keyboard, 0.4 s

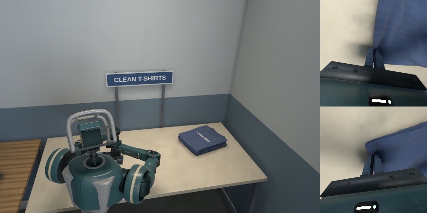R -289 1216 1343, -16 99 -1, -98 -16 -14, 7. L -323 1217 1520, -14 99 -3, -97 -14 -18, 5. Base. Camera 2045, 2 46 89, 100 -3 0

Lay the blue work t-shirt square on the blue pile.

R> a7 r37 l1 x2 L> a7 r36 l2 x5
